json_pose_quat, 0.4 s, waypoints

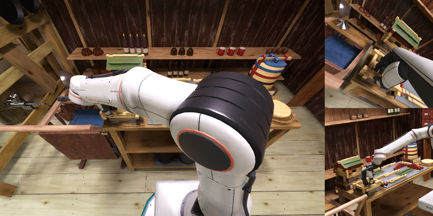R 485 418 97, 0 0 -100, 100 -1 0, 13, tips 22 48 176, 34 82 178, 9 83 177, -14 61 79, -31 59 72. Base. Camera 20 157 634, 67 -1 -74, -1 -100 0
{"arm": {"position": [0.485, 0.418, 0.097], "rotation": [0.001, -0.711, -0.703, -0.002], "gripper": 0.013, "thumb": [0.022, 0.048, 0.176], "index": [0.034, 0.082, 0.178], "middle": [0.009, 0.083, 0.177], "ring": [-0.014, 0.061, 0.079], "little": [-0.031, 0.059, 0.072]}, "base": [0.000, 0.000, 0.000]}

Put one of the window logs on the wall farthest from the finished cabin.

{"arm": {"position": [0.484, 0.418, 0.097], "rotation": [-0.007, -0.710, -0.704, -0.003], "gripper": 0.017, "thumb": [0.022, 0.046, 0.177], "index": [0.034, 0.084, 0.178], "middle": [0.009, 0.084, 0.177], "ring": [-0.014, 0.060, 0.079], "little": [-0.030, 0.059, 0.072]}}
